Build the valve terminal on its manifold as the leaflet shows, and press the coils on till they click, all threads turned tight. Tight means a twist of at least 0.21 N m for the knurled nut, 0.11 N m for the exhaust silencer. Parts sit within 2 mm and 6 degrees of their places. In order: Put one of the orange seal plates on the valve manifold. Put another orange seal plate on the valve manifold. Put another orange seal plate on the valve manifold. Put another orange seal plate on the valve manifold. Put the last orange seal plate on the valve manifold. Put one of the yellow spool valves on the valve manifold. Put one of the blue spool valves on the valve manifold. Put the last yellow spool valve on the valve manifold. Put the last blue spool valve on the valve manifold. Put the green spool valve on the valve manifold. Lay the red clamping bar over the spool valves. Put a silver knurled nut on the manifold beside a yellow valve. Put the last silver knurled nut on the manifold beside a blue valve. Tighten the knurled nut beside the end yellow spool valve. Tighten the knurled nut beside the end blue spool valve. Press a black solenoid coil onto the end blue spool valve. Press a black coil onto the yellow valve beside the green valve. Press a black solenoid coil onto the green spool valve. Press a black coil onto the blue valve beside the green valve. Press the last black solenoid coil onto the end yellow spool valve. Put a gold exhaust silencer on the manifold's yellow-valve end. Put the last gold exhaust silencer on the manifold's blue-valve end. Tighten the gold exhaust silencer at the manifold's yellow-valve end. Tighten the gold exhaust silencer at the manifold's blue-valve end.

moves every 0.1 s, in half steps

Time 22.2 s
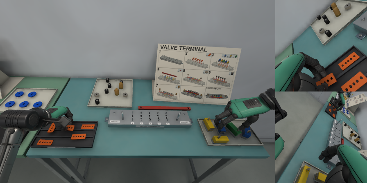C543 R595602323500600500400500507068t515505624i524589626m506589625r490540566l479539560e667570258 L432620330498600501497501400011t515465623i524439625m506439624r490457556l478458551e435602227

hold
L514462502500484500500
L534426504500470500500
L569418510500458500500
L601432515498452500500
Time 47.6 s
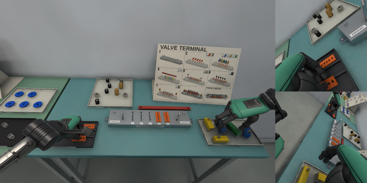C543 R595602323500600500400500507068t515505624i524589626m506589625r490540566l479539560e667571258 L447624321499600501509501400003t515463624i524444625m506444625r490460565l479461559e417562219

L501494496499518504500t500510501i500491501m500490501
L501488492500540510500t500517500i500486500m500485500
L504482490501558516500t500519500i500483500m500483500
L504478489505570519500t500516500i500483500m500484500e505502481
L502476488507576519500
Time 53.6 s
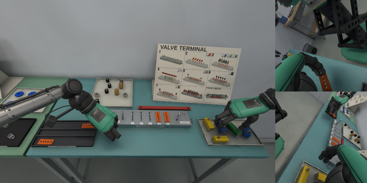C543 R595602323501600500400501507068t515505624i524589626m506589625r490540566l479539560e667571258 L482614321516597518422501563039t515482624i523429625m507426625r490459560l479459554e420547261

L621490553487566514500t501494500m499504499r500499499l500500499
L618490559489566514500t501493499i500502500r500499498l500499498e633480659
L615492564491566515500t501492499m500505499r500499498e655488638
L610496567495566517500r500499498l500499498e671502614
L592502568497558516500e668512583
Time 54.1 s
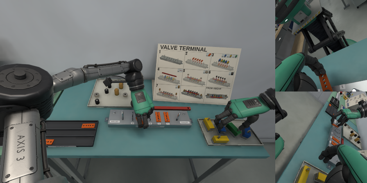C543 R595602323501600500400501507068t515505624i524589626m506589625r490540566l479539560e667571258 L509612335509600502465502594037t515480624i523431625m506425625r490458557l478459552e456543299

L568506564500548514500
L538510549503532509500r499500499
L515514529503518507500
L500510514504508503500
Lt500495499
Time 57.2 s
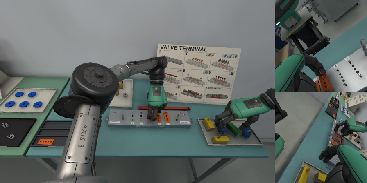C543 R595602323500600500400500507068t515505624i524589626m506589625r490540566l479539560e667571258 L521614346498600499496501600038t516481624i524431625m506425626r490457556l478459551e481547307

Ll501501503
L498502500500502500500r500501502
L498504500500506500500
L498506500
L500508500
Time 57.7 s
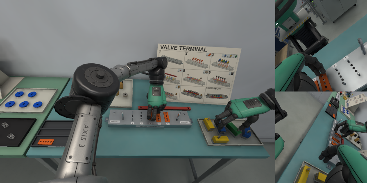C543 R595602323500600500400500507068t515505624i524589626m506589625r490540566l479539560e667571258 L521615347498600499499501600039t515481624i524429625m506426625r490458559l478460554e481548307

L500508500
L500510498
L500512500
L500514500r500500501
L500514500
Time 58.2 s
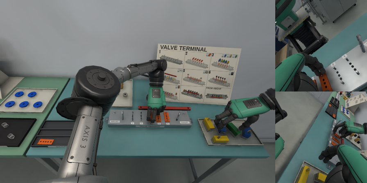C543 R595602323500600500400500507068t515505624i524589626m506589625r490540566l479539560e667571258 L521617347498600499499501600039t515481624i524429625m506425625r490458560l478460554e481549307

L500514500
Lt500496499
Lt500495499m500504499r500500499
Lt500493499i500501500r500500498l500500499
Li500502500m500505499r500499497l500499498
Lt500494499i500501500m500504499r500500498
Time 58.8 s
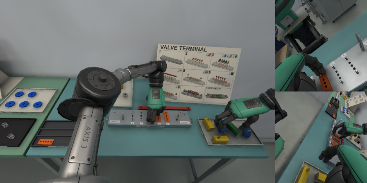C543 R595602323500600500400500507068t515505624i524589626m506589625r490540566l479539560e667571258 L521619347498600499499501600040t515482624i524429625m506425625r490458558l478459553e482550307

Lt500498500m500501500r500500501l500500501
L500504500t500501500i500499500m500499500
L500502500t500502500i500498500m500498500
L500498498t500501500i500499500m500499500
L496480497500496500500t500501500i500499500m500499500
L487460496500490500500t500504500i500496500m500496500
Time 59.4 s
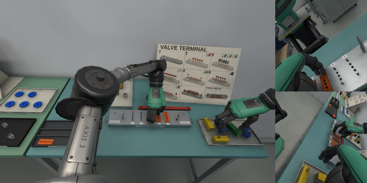C543 R595602323500600500400500507068t515505624i524589626m506589625r490540566l479539560e667571258 L521616347498600499497501600043t515484624i524428625m506424626r490458560l478459554e481549307

L449448487500474500500i500493500r500501501l501500501e431462486
L413452477500460500500t500502500r500500502l501501503e390458469
L383462470500452500500i500495500r500500502l501501504e366466451
L374472464500450500500r500500502l501502503e368476439
L372482464500448500500i500499501r500500502l500501502e375486426
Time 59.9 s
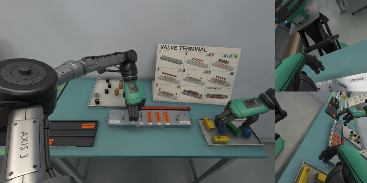C543 R595602323500600500400500507068t515505624i524589626m506589625r490540566l479539560e667571258 L496606340499600500461500592051t515487624i524420625m506420626r490459562l479461558e454540298

L374486464500448498500r500500502l500500502e388494420
L374490466498448498500r500500502e401504414
L374490466500448500500r500500502e412506408
L372496464500448502500e424512408
L374500464500450502500r500501501e436518408
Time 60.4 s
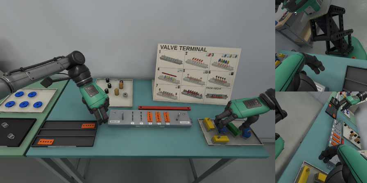C543 R595602323500600500400500507068t515505624i524589626m506589625r490540566l479539560e667571258 L463604331500600500423500564051t515486624i524420626m506420626r490459565l479461560e428541274

L374502466500450500500r500501501e446524410
L374504466500450500500e458526414
L374506466500450502500e467526421
L376508467500450502500
L384514468500452502500
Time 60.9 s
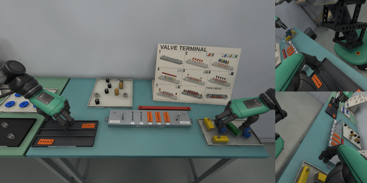C543 R595602323500600500400500507068t515505624i524589626m506589625r490540566l479539560e667571258 L430606322500600500403500523051t515486624i524420626m506420626r490460566l479461560e418548253

L395518472500456502500
L420522480502466502500
L445522487502476502500
L473516493500488502500
hold
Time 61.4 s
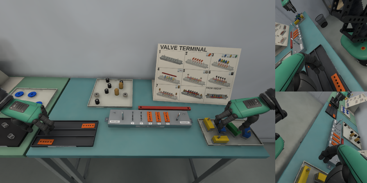C543 R595602323500600500400500507068t515505624i524589626m506589625r490540566l479539560e667571258 L414611318499600500400499500051t515486624i524420626m506420626r490460566l479461560e416552245

hold
hold
hold
L502524488502498498500
L503548480503498496500
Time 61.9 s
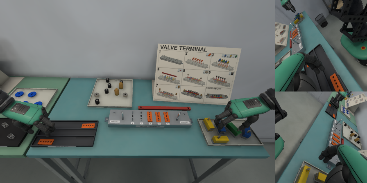C543 R595602323500600500400500507068t515505624i524589626m506589625r490540566l479539560e667571258 L415614316500600501400500500051t515486624i524420626m506420626r490460566l479461560e416552244

L503560482
L503556494
L502544500
L500530500
hold
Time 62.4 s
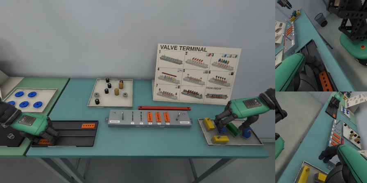C543 R595602323500600500400500507068t515505624i524589626m506589625r490540566l479539560e667571258 L415626315501600501400501500052t516487624i524420626m506420626r490460566l479461560e416553244

L500504500
L500502500500500498500
hold
Lt499500501i500499500
Li500503500m500503500
Li500505500m500505500
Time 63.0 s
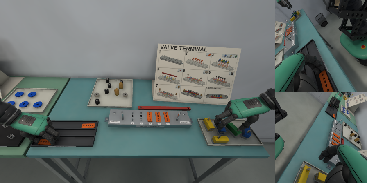C543 R595602323500600500400500507068t515505624i524589626m506589625r490540566l479539560e667571258 L415626315501600501400501500052t516487624i524420626m506420626r490460566l479461560e416553245

L500500500m500505500
Li500501500m500502500
L498500500t500495499i500501499m500501499
Lt501491499i500503499m500502499r500500498l500500498
Lr500500497
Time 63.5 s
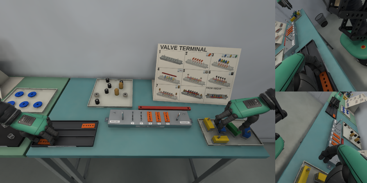C543 R595602323500600500400500507068t515505624i524589626m506589625r490540566l479539560e667571258 L415625315501600501400501500047t515485624i524424625m506423625r490460565l479461559e416553244

Li500504500m500504500l501500497
Lt500493499i499504500m500505500r500500497
Lt500493499i499504500m500505499r500500497l501499498
Lt500493499l500500498
Lr500500497l500500498
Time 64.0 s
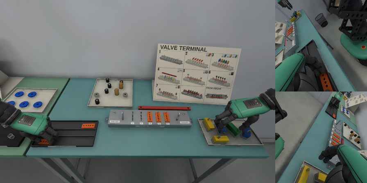C543 R595602323500600500400500507068t515505624i524589626m506589625r490540566l479539560e667571258 L415625315501600501400501500040t515481624i523427625m506425625r490460561l479460555e416553244

Ll500500498
Lr500499497l500499498
L500498500l500499498
L506482501500504500500
L517460505500512500500r499499498l500499498
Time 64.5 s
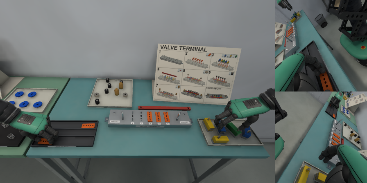C543 R595602323500600500400500507068t515505624i524589626m506589625r490540566l479539560e667571258 L416623315501600501400501502040t515481624i523427625m506425625r490459557l478459552e416553244

L552444517500528500500
L586438529500542500500
L612444535500550502500
L619450538498552502500
L621454539498552500500
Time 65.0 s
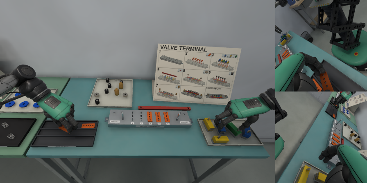C543 R595602323500600500400500507068t515505624i524589626m506589625r490540566l479539560e667571258 L437610322500600501407500536039t515481624i523427625m506425625r490458556l478459551e418549254

L621458539500552500500e532466587
L623464539500552500500e543464591
L625468540500552500500e555468597
L625474540498552498500e566476599
L625478541500552498500e579480599
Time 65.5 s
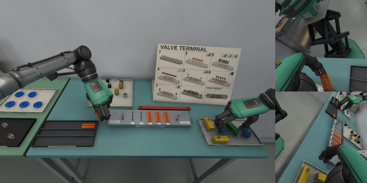C543 R595602323500600500400500507068t515505624i524589626m506589625r490540566l479539560e667571258 L470601333500600500433500575039t515481624i523427625m506425625r490458556l478459551e430541277

L627486542500552500500e591486595
L629494540500552500500e604494591
L627508540500552500500e616502583
L619524538502552500500e620516571
L596548531502546498500e607524553
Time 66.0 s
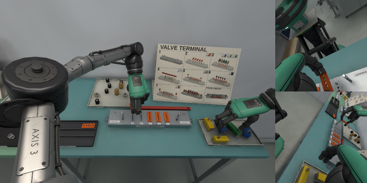C543 R595602323501600500400500507068t515505624i524589626m506589625r490540566l479539560e667571258 L505602344500600500479500598039t515481624i523427625m506425625r490458556l478459551e458541300

L568564520502538498500
L533560510502526500500
L511546504502516500500
L500526502
L498508500
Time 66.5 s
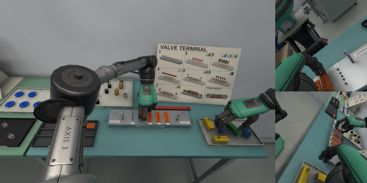C543 R595602323500600500400500507068t515505624i524589626m506589625r490540566l479539560e667571258 L512614347500600500496500600039t515481624i523427625m506425625r490458556l478459551e471548305

hold
hold
L500502500
L500506498
L500508498498500500500
L500508500
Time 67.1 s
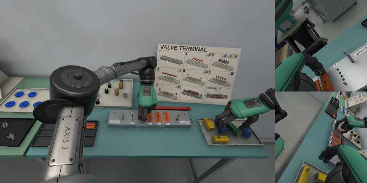C543 R595602323500600500400500507068t515505624i524589626m506589625r490540566l479539560e667571258 L512615346500600500496500600039t515481624i523427625m506425625r490458556l478459551e471548305

L500508500
L500508500
L500510498
L500512498
L500514500
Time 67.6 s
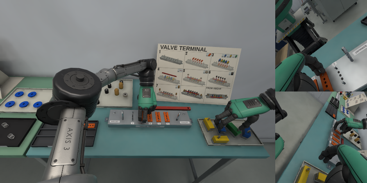C543 R595602323500600500400500507068t515505624i524589626m506589625r490540566l479539560e667571258 L512617346500600500496500600039t515481624i523427625m506425625r490458556l478459551e472550305

L500514500
hold
hold
hold
L498504498
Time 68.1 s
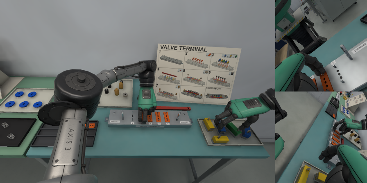C543 R595602323500600500400500507068t515505624i524589626m506589625r490540566l479539560e667571258 L512619346500600500496500600041t514482624i523427625m506425625r490458556l478459551e472551305

Lt501494499m500503499r500499500
Lt501498500i500501500m500501500
L498502500t500501500i500499500m500499500r500501500
Lt500501500i500498500m500498500r500501500
L498496500500498500500t501500500i500499500m500499500
L496478497500492500500t500501500i500498500m500499500e492480499
L490456498500484500500t500504500i500495500m500496500
L460438495500462500500i500494500r500500501l500501501
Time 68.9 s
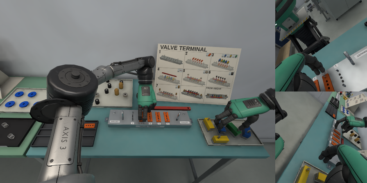C543 R595602323500600500400500507068t515505624i524589626m506589625r490540566l479539560e667571258 L510613346500600500488500599047t514485624i523424625m506422625r490459556l478459551e470547305

L426430492500438500500t501503500r500500504l501502503
L396436489498424500500r500501504l501502505e382470441
L381448486498422500500r500501507l501501503e383474427
L375464485498420500500i501499500l500500502e386490416
L373476483498420498500r500500504l500500502e396500409
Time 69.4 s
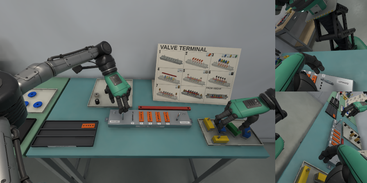C543 R595602323500600500400500507068t515505624i524589626m506589625r490540566l479539560e667571258 L485600343501600500433501574052t515487624i523420625m506420625r490460563l479461555e442541289

L373490484498420498500r500500502e409508403
L375506483500422500500r500500502e423516406
L387528485500426500500l500500502e438520410
L405544488500432500500
L438552494500446500500
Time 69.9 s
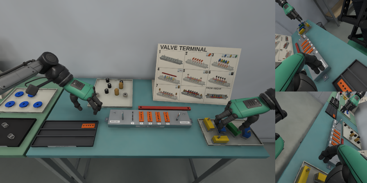C543 R595602323500600500400500507068t515505624i524589626m506589625r490540566l479539560e667571258 L455604339502600500401502515052t515487624i524420625m506420625r490460566l478461558e423545266

L470550495500460500500l501500501
L492530499500478500500
L498510500
hold
hold
L502524486502498502500
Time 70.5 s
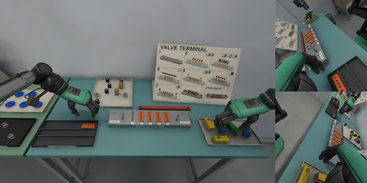C543 R595602323500600500400500507068t515505624i524589626m506589625r490540566l479539560e667571258 L451611339502600501400502496052t515487624i524420625m506420625r490460566l479461559e420548261

L504548474504494503500
L504560478502496502500
L501556492
L500546500500500500500
L500530502
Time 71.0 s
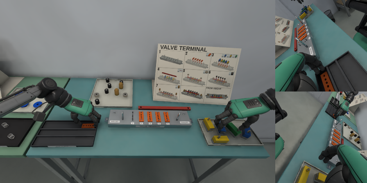C543 R595602323500600500400500507068t515505624i524589626m506589625r490540566l479539560e667571258 L452623335501600502400501494052t515487624i524420625m506420625r490460566l479461559e420551259

L502514500
hold
hold
Lm500498501
Lt500497500i500502500m500501501
L500502500t500495500i500505500m500503501
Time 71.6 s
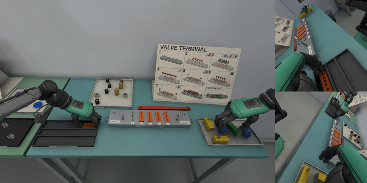C543 R595602323500600500400500507068t515505624i524589626m506589625r490540566l479539560e667571258 L452625336501600502400502494051t515487624i524421625m506421624r490460566l479461559e420552259

Lm500504501
L498500500t500495500i500504500m500504500
Lt500501500i500505500m500505500
Lm500499500
Lt500498500i499500500m500501500
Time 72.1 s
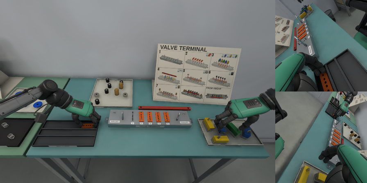C543 R595602323500600500400500507068t515505624i524589626m506589625r490540566l479539560e667571258 L452625336501600502400501494043t515485624i524428625m506425625r490460566l479461559e420552259

Lt501492500i499501500m500502500r500500498l500500499
Lt501488499i499503500m500505499r500500497l500500497
Lt501489499m500505499l501500497
Lr500500497
Li500504499r500500497l501499498
Ll500500498
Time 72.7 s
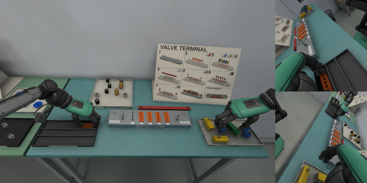C543 R595602323500600500400500507068t515505624i524589626m506589625r490540566l479539560e667571258 L452625336501600502400501494039t515481624i523427625m506425625r490460562l479460555e420552259

Lr500500497l500500498
L500498498r500500497l500500498
L502480498500508500500
L512458502500518500500e504484511
L541434509500544500500m500505499r500499498l500499498e519474546
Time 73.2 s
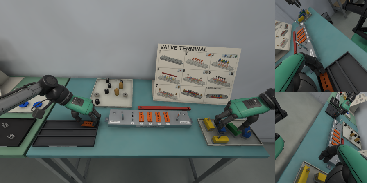C543 R595602323500600500400500507068t515505624i524589626m506589625r490540566l479539560e667571258 L453621336501600502400501500039t515481624i523428625m506425625r490460559l479460553e420550260

L570422516500568500500e536464575
L594422520498584502500
L606428522498588502500
L614442523498588502500r499499499l500499499
L618454524500588502500e599474600
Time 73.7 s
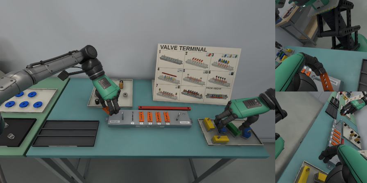C543 R595602323500600500400500507068t515505624i524589626m506589625r490540566l479539560e667571258 L476603341501600501424500565039t515481624i524428625m506425626r490459557l478459551e434542282

L620482522500588502500e613484596
L614510521500586500500r500498499e619498585
L586546517500576500500
L553566511500564500500
L524562504500544500500
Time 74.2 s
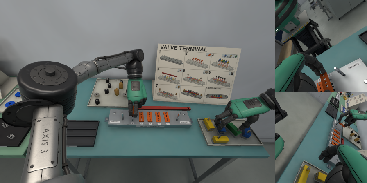C543 R595602323500600500400500507068t515505624i524589626m506589625r490540566l479539560e667571258 L501608346500600500485500599039t515481624i524428625m506425626r490457556l478458550e461544301

L506546501500526500500
L500524500502512500500
hold
hold
hold
